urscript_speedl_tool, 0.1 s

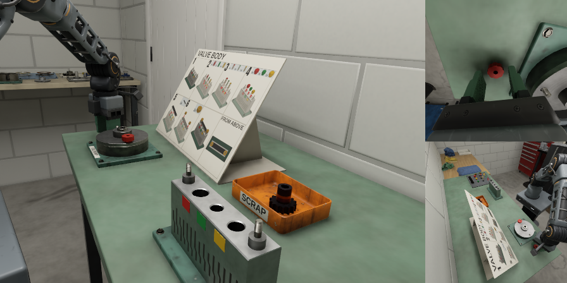R -299 268 850, 1 100 -1, 77 -1 -64, 46. Camera 297, 1 33 95, 100 -4 0

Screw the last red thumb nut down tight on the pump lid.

speedl(in_tool([0.000, 0.000, 0.030, 0.00, 0.00, 0.00]), a=5)
rq_move(194)
